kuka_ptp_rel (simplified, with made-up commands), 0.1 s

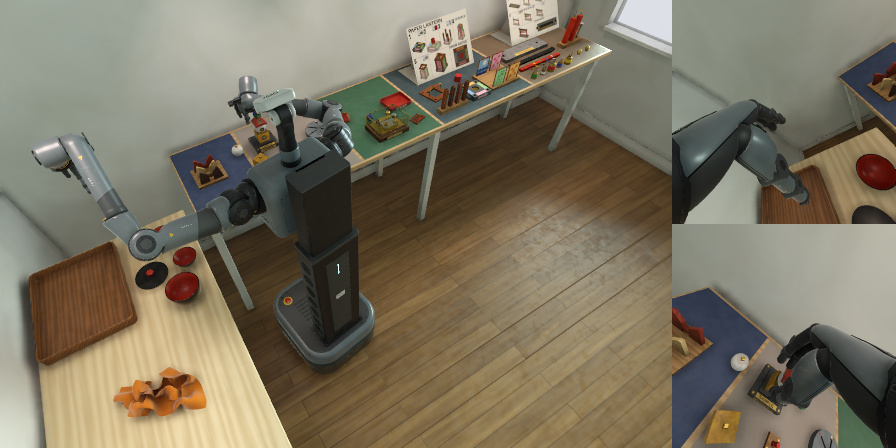R joints 61 46 -42 113 46 -100 65, 605 -98 244, 0 -1 -100, 100 -7 0, 38, tips 17 18 124, 26 72 125, 6 73 125, -13 40 67. L joints -13 94 55 93 95 -95 3, 432 567 417, 0 0 -100, -100 0 0, 96, tips 17 13 122, 29 -106 123, 6 -107 125, -18 -107 121. Torso joints 596. Base. Camera -844 461 1300, 52 -36 -78, -62 -78 -5

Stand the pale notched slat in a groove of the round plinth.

R: PTP_REL {A1 0.98, A2 -2.98, A3 -2.31, A4 -2.40, A5 -1.84, A6 0.42, A7 1.71}
R: GRIP(24.1)
R: SET_thumb({thumb_x 0.0, thumb_y 3.0, thumb_z 0.4})
